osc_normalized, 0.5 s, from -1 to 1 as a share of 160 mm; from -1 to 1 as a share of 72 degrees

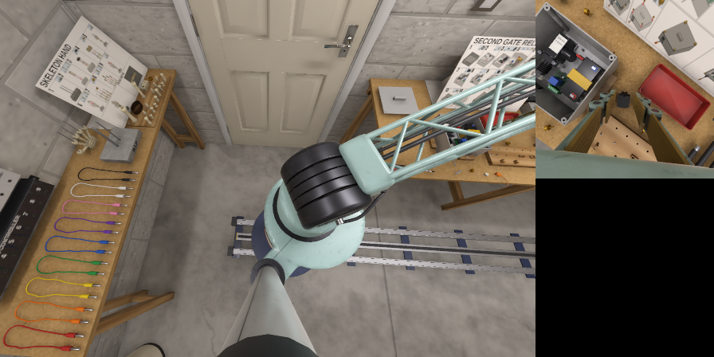R -348 -954 881, 18 -7 -98, -32 -95 1, 44. Base. Head -45 69. Camera 20 170 1628, 26 -26 -93, -71 -71 0

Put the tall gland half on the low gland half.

[-0.081, 0.028, 0.033, -0.121, -0.363, -0.001, 0.36, 0.000, 0.000, 0.000, 0.000, 0.000]
